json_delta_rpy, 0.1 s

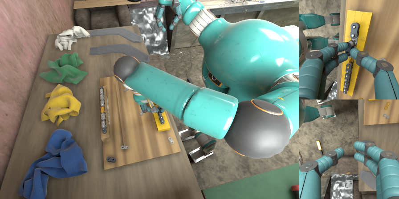R 289 -232 229, 0 0 -100, 99 -17 0, 18, tips 0 -18 145, 12 17 146, -12 17 147. L 443 43 68, -41 5 -91, 91 -8 -41, 2, tips 0 10 144, 12 -10 146, -12 -9 147. Base. Camera 601 334 550, -23 -57 -79, -93 38 1

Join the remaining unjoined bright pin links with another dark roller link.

{"left": {"position": {"x": 0.6, "y": -0.4, "z": -0.4}, "rotation": {"roll": -0.7, "pitch": 3.7, "yaw": -0.3}, "grip": 0.00}}
